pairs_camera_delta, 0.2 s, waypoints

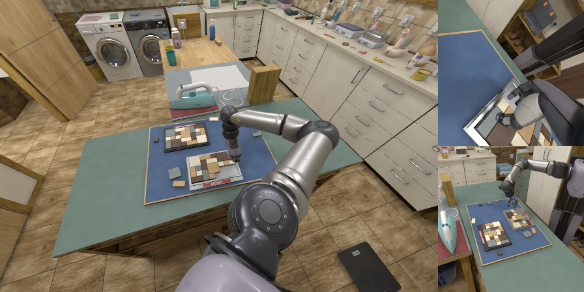R 66 45 691, -6 45 89, 27 87 -42, 21, tips 12 16 104, 13 62 105, 6 36 62, -8 34 55. Base. Head -57 52. Camera 636, 0 -61 -79

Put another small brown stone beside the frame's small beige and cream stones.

position x=+29 y=-50 z=+40 rotation rx=-2.6 ry=-12.0 rz=-17.9 grip=+1 thumb thumb_x=+0 thumb_y=-1 thumb_z=+0 index index_x=+0 index_y=+1 index_z=+0 middle middle_x=+0 middle_y=+0 middle_z=-1 ring ring_x=+0 ring_y=+0 ring_z=+0 | base forward=+0 left=+0 turn_left=+0.0
